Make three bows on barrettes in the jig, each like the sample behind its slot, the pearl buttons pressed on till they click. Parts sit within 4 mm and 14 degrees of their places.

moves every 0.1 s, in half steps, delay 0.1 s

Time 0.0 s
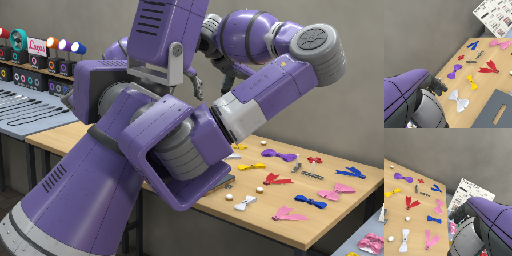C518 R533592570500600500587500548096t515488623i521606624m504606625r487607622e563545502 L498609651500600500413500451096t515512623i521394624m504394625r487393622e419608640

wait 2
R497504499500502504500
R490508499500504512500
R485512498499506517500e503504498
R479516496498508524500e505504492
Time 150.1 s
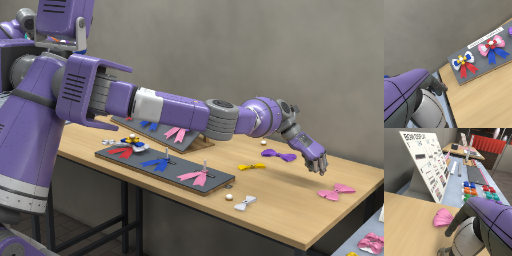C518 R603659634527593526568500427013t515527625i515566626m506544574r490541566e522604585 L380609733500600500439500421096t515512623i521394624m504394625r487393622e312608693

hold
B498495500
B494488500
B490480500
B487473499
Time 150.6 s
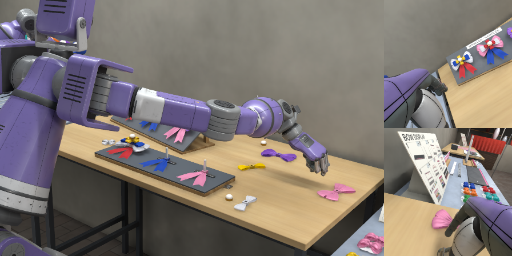C518 R605659630527593525568500427013t515527625i515566626m506544574r490541566e524604580 L382609729500600500439500421096t515512623i521394624m504394625r487393622e314609688

B486470499
B485469499
R500500500 B486472500
B489477500
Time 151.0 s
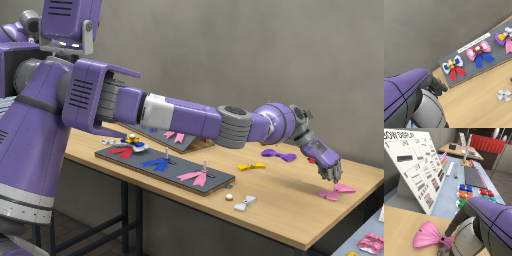C518 R611659616527593526568500427013t515527625i515566626m506544574r490541566e530604567 L389608716500600500438500421096t515512623i521394624m504394625r487393622e321609676

B493484500
B497493500
hold
hold
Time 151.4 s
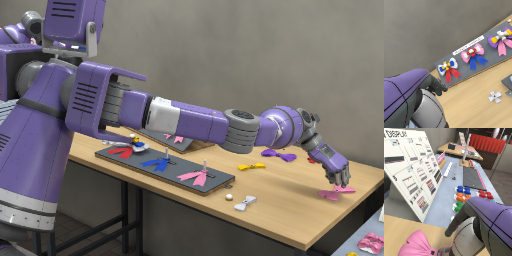C518 R614659612527593526568500427013t515527625i515566626m506544574r490541566e532604563 L391608711500600500438500421096t515512623i521394624m504394625r487393622e323608671

hold
hold
hold
hold
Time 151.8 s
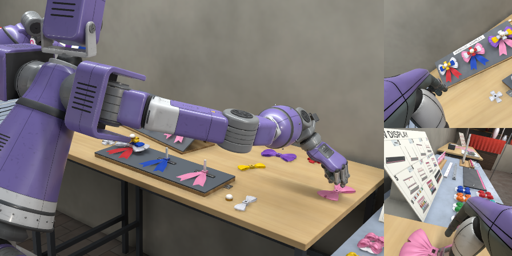C518 R613659612527593526568500427013t515527625i515566626m506544574r490541566e532604563 L391609712500600500438500421096t515512623i521394624m504394625r487393622e323608672

hold
R502506508500502500500
R507514515
R507522519500504500500
R506526517
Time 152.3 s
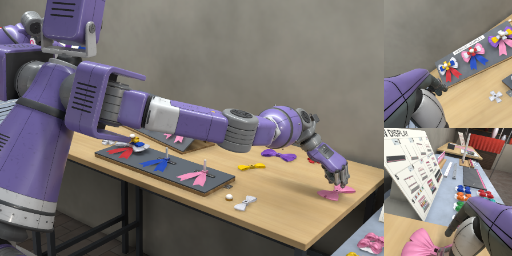C518 R614661614528593525567500426013t515527625i515566626m506544574r490541566e532606568 L391609712500600500438500421096t515512623i521394624m504394625r487393622e323608672

R504526514
R503524505500502500500
R501520502
R500514500
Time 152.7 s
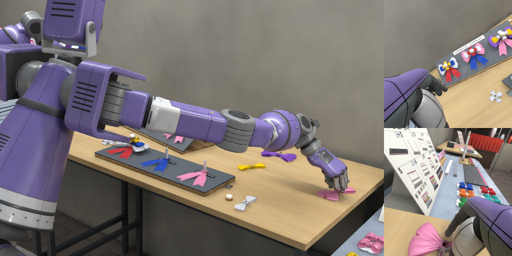C518 R615666616528593525565500424013t515527625i515566626m506544574r490541566e531608573 L391609712500600500438500421096t515512623i521394624m504394625r487393622e323608672

R500508500
hold
Rt500500499
Rt500505500i500496500
Rt500506500i501494500
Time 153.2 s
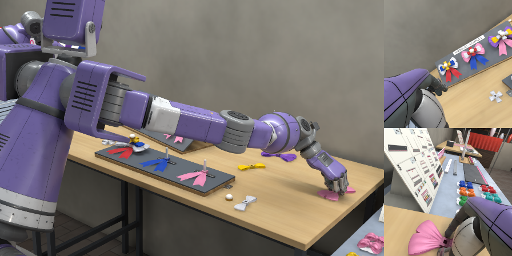C518 R615667616528593525565500424013t515527624i515566626m506544574r490541566e531609573 L391609712500600500438500421096t515512623i521394624m504394625r487393622e323608672

R500502500i501494500
Rt500506500i501493500
Rt499506500i500494500
Rt500503499i500497499m500500499r500500499
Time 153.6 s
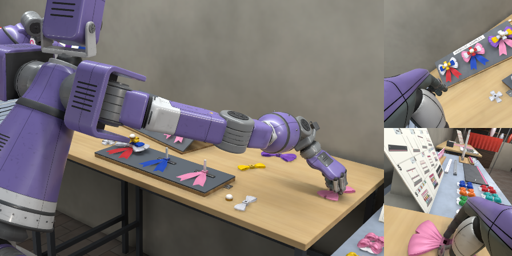C518 R615667617528593525566500424005t515532625i516560626m506543574r490541566e531609573 L391609712500600500438500421096t515512623i521394624m504394625r487393622e323609672

hold
Rm500500498
Ri500499499r500500499
hold
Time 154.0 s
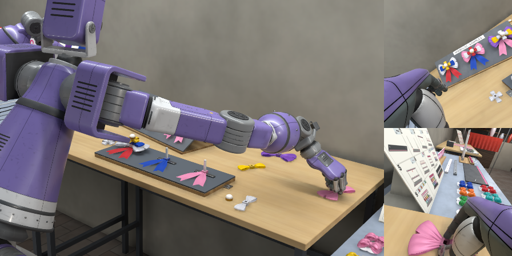C518 R615667617528593525565500424005t515531625i516559626m506544573r490541565e531609573 L391609712500600500438500421096t515512623i521394624m504394625r487393622e323609672

hold
hold
R497490499499498498500
R492480502499496498500
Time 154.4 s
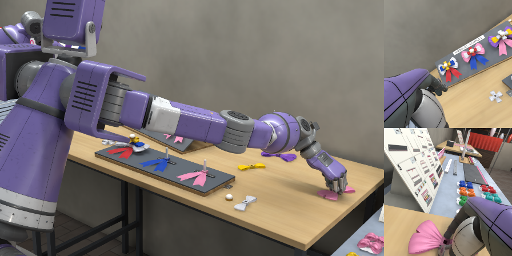C518 R615667617528593525565500424005t516531625i516560625m506544573r490541565e531609573 L391609712500600500438500421096t515512623i521394624m504394625r487393622e323609672

R469474511500488500500
R442478521500476500500
R416480527500464500500
R398478536500458500500e501480425
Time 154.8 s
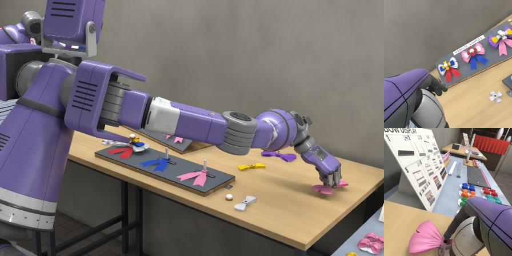C518 R608663619526593527572499431005t515532625i516560625m506544573r490541565e532607564 L391609712500600500438500421096t515512623i521394624m504394625r487393622e323608672

R386478540501454502500
R385478541501452502500
R383480542499450503500
R383478542499450503500
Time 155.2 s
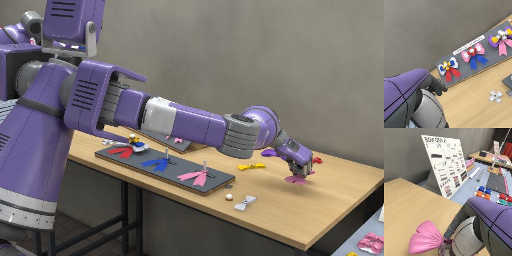C518 R585658627517593534590499457005t515532625i516560625m506544573r490541565e531604550 L391609712500600500438500421096t515512623i521394624m504394625r487393622e323608672

R383478542499452503500e498486478
R386478543501452502500e499486487
R384478544501450502500e499492491
R383478542500450500500e500498500
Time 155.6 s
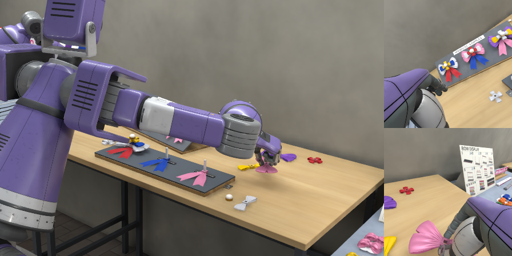C518 R561654636504593537600500491005t515532625i516560625m506544573r490541565e531601545 L391609712500600500438500421096t515512623i521394624m504394625r487393622e323608672

R388478542500452500500e502498508
R384478544501452502500e504498519
R386478543499452503500
R386478543498452501500
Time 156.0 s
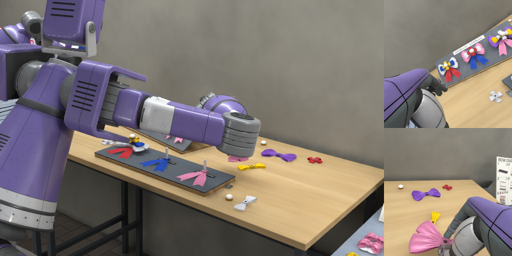C518 R532649646489593536595499530005t515532625i516560625m506544573r490541565e532601548 L391609712500600500438500421096t515512623i521394624m504394625r487393622e323609672

R385476546500452500500
R389480544501454502500e505502551
R390478543501454502500
R397482538500456500500
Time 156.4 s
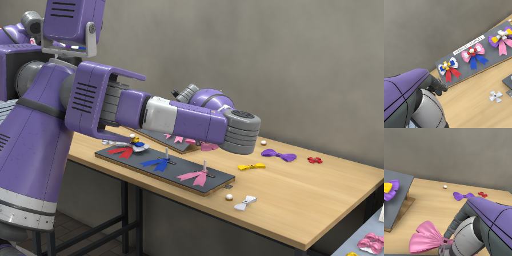C518 R508644655478593530579500561005t515532625i516560625m506544573r490541565e533602559 L391609712500600500438500421096t515512623i521394624m504394625r487393622e323608672

R416488532500464500500
R441500522501476502500
R468514512501486502500
R487522505
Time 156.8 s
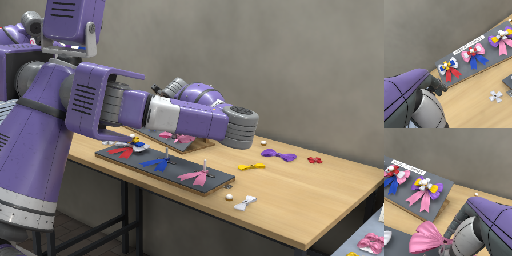C518 R492642661472593524564499577005t515532625i516560625m506544573r490541565e532604567 L391609712500600500438500421096t515512623i521394624m504394625r487393622e323608672

R497516502
hold
hold
R489508502e499496510
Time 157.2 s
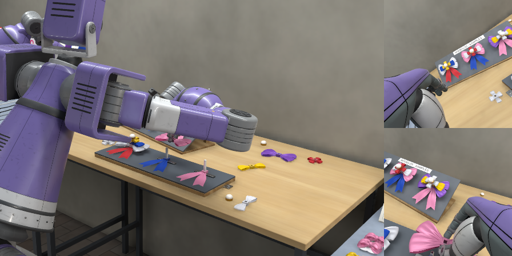C518 R490645661471593524562500579004t515532625i516560625m506544573r490541565e532606568 L391609712500600500438500421096t515512623i521394624m504394625r487393622e323609672

R479514503e497504518
R474516504
R479518503498500501500
R488516503
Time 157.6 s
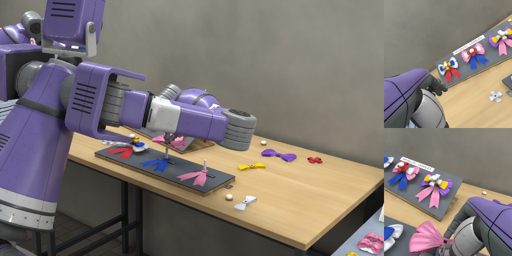C518 R486648662471593523562500578004t515532625i516560625m506544573r490541565e531607571 L391609712500600500438500421096t515512623i521394624m504394625r487393622e323609672

R496514500
R500512500
R500510500
R500508500
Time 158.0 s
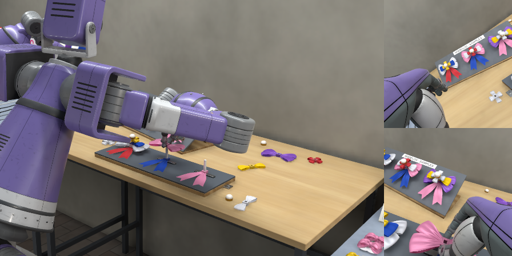C518 R485651662471593523562500578004t515532625i516560625m506544573r490541565e531609571 L391609712500600500438500421096t515512623i521394624m504394625r487393622e323609672

R500508500
R500506500
hold
hold
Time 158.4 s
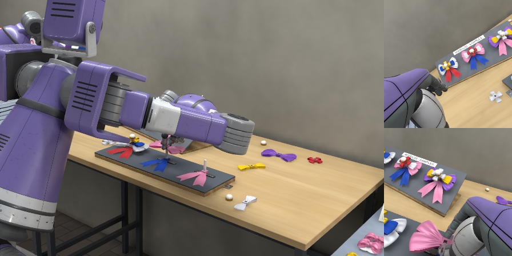C518 R485652662470593523562500578004t515532625i516560625m506544573r490541565e531610571 L391609712500600500438500421096t515512623i521394624m504394625r487393622e323609672

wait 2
Rt499501500
hold
R500502500
R500510500
R500522500t500502499
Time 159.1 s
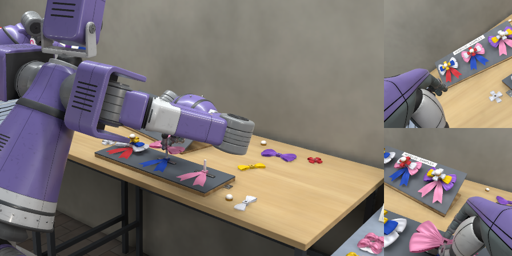C518 R485652662470593523562500578005t515532625i516560625m506544573r490541565e531610571 L391609712500600500438500421096t515512623i521394624m504394625r487393622e323609672

R500526500
R502526499
R500524500
R500520500t500501500
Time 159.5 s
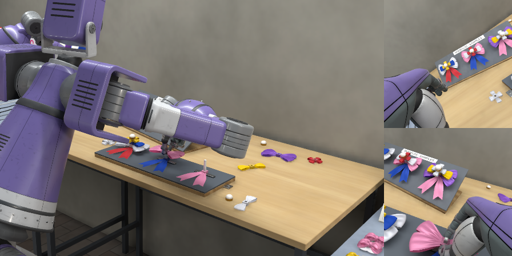C518 R485657662470593523562500578004t515532624i516560625m506544573r490541565e530612571 L391609712500600500438500421096t515512623i521394624m504394625r487393622e323609672

R500514500
Rt500499500i500501500
Rt500499500i500502500
Rt500498500i500503500
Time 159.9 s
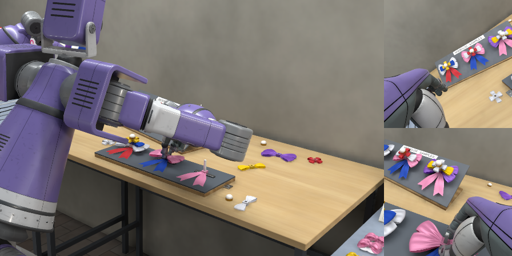C518 R485660662470593523562500578005t515532624i516560625m506544573r490541565e529614570 L391609712500600500438500421096t515512623i521394624m504394625r487393622e323609672

Rt500497500i499503500
Rt500495500i499506500
Rt500496500m500500501r500500501
hold
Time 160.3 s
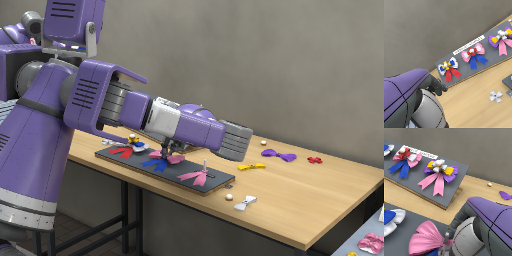C518 R485660662470593523562500578011t515528624i515564625m506544573r490541565e529614570 L391609712500600500438500421096t515512623i521394624m504394625r487393622e323609672

Ri500502500
Rm500500501
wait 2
R500486500
R500470500t501498500i500502500e505480504
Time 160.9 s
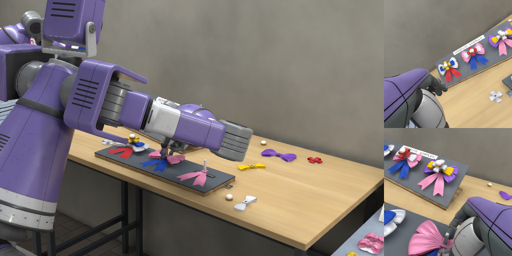C518 R485660662470593523562500578014t515526624i515567625m506544574r490541566e529614570 L391609712500600500438500421096t515512623i521394624m504394625r487393622e323609672

R503450498500502500500e508468505
R511436496499504498500t500498500
R531440489498512497500
R552452478494520494500
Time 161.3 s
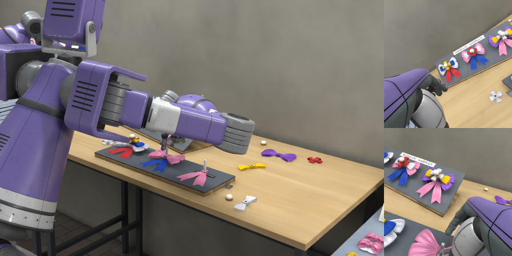C518 R486650662471593523563500577017t515524624i515569625m506544574r490541566e531608571 L391609712500600500438500421096t515512623i521394624m504394625r487393622e323608672

R581472463491528493500
R600486454490534492500e508472446
R606500443489536490500e503478442
R605510437488536491500e501482439
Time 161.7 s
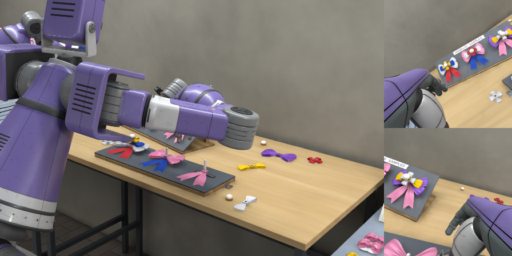C518 R502643655480595523577500564017t515524624i515569625m506544574r490541566e533602563 L391609712500600500438500421096t515512623i521394624m504394625r487393622e323609672

R598516430489536493500e495488438
R589520423489536493500e494486436
R581522414487534494500
R576524405485534495500
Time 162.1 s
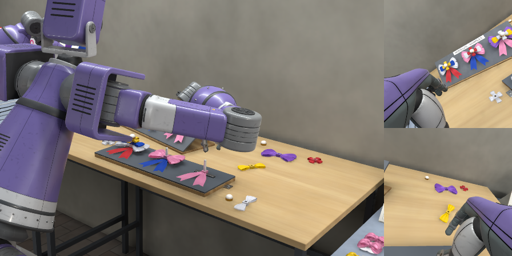C518 R526647637493598518592500538017t515524624i515569625m506544574r490541566e531598545 L391609712500600500438500421096t515512623i521394624m504394625r487393622e323609672

R568524399486534497500
R559524397488534496500
R551526390486534497500
R541526394487534498500
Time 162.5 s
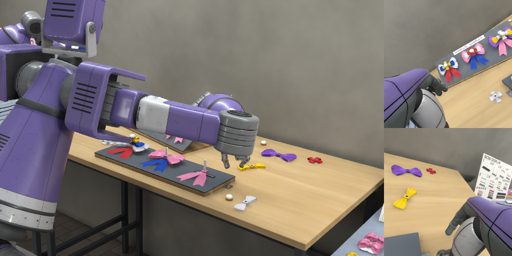C518 R539651618498599511599500517017t515524624i515569625m506544574r490541566e528596534 L391609712500600500438500421096t515512623i521394624m504394625r487393622e323609672

R534528401488532500500
R526526412488530500500
R517522436491522501500
R510516462494512501500
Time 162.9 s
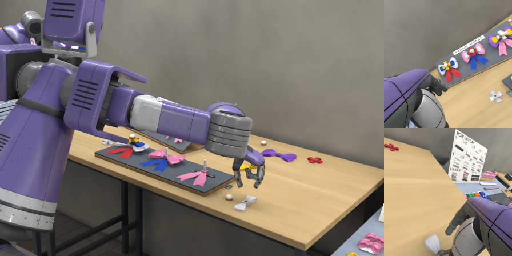C518 R547657597500600503600500493017t515524624i515569625m506544574r490541566e523593523 L391609712500600500438500421096t515512623i521394624m504394625r487393622e323609672

R502508485497504499500
hold
R500500500
hold
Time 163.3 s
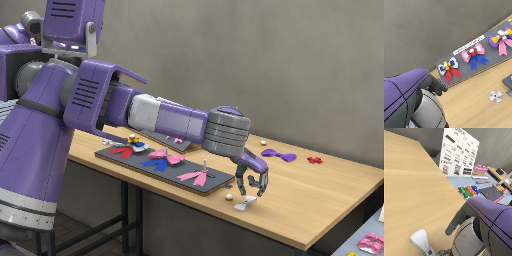C518 R548659591500600500599500488017t515524624i515569625m506544574r490541566e522592521 L391609712500600500438500421096t515512623i521394624m504394625r487393622e323609672

R501502502
R494506506
R487514510
R485520514
R487524513500498500500
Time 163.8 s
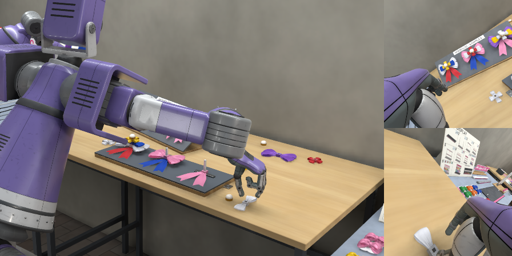C518 R546662593500600500599500488017t515524624i515569625m506544574r490541566e523594523 L391609712500600500438500421096t515512623i521394624m504394625r487393622e323609672

R491524508
R495524503
R498520501
R501514502
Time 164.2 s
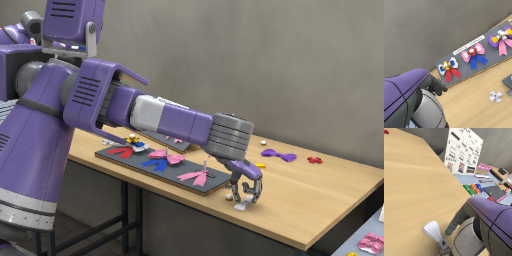C518 R545667594500600500599500489017t515524624i515569625m506544574r490541566e524596525 L391609712500600500438500421096t515512623i521394624m504394625r487393622e323609672

hold
R500502500
Rt500504500i500498500
Rt500506500i500496500
Ri500496500
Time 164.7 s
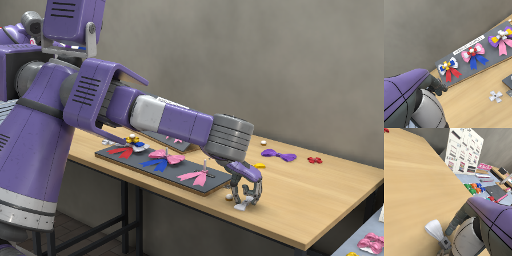C518 R545667594500600500599500489016t515525625i515568625m506544574r490541566e524596525 L391609712500600500438500421096t515512623i521394624m504394625r487393622e323609672

Rt500505500i500495500
Rt500505500i500495500
Ri500495500
Rt500505500i500495500
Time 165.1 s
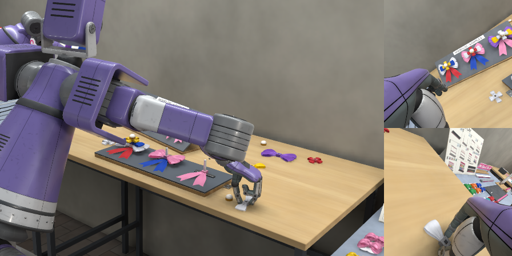C518 R545667594500600500599500489007t515531625i515562625m506544574r490541566e524596525 L391609712500600500438500421096t515512623i521394624m504394625r487393622e323609672

Rt500501500i500498500
Rt500502499m500500499
Rr500500499
hold
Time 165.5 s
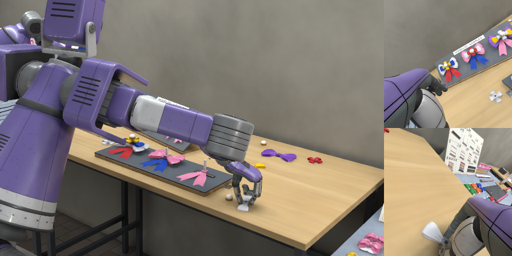C518 R545667594500600500599500489006t515532625i515561626m506544574r490541566e524596525 L391609712500600500438500421096t515512623i521394624m504394625r487393622e323609672

Rm500500499
hold
hold
R498490501
R498474504498498501500
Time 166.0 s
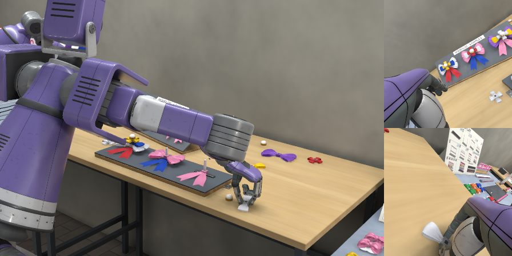C518 R545667594500600500599500489005t515532624i515561626m506544573r490541565e524596525 L391609712500600500438500421096t515512623i521394624m504394625r487393622e323609672

R497452514500494500500
R493436527500490500500
R487432552500482500500
R478438576500474500500e523500547
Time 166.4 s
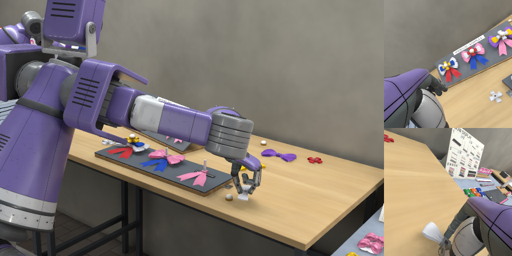C518 R544658597500600500600500493005t515532624i515561626m506544573r490541565e524594525 L391609712500600500438500421096t515512623i521394624m504394625r487393622e323609672

R470448593500468500500
R464458603500464500500
R455470604500462500500i500499499
R449474601500462500500
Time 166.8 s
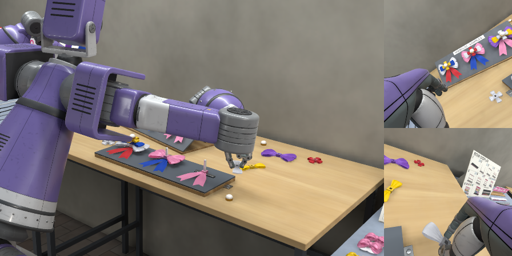C518 R536646619500600500598500519005t515532624i515561626m506544573r490541565e531597543 L391609712500600500438500421096t515512623i521394624m504394625r487393622e323608672

R440480599500462500500e516504588
R432484597501462502500e510504590
R425486592501462502500e503506591
R419490583500462500500e498504590
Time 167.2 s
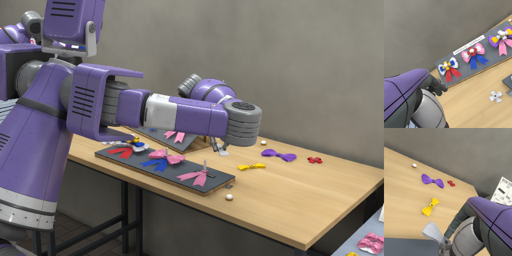C518 R525642637500600500590500543005t515532624i516561625m506544573r490541565e533597557 L391609712500600500438500421096t515512623i521394624m504394625r487393622e323608672

R413492576502460499500e494502583
R405492571503456501500e489504579
R403496563501456502500e486504574
R406500554500458500500e483504569
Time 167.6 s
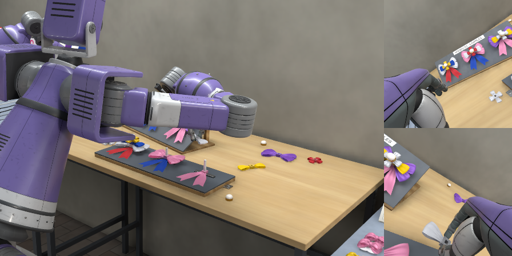C518 R506640654500600500574500568005t515532624i516561625m506544573r490541565e532598576 L391609712500600500438500421096t515512623i521394624m504394625r487393622e323608672

R421506543500462500500t501501500
R442516528501472502500
R467524515501484502500
R487524505
